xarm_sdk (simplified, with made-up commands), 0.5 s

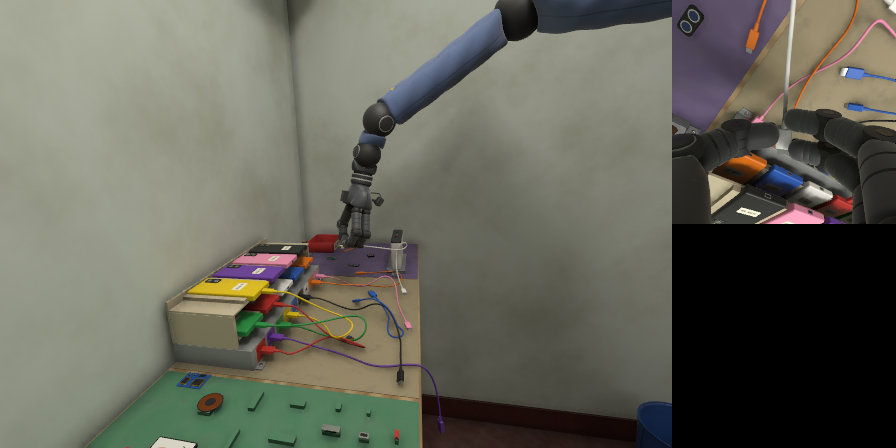R 926 -299 918, 16 22 -96, -79 62 1, 6, tips 0 -16 159, 15 9 161, -15 15 160. Base. Camera 495 500 1200, 49 -84 -23, -87 -49 -5
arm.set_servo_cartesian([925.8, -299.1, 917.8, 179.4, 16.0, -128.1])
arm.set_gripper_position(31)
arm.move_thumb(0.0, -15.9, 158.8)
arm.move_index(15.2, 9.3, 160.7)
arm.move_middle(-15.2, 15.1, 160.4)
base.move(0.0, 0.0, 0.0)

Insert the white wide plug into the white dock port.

arm.set_servo_cartesian([931.8, -221.6, 843.3, 183.2, 12.0, -147.0])
arm.set_gripper_position(0)
arm.move_thumb(0.0, -8.1, 153.9)
arm.move_index(15.2, 2.2, 156.6)
arm.move_middle(-15.2, 8.0, 157.2)
base.move(0.0, 0.1, 0.1)
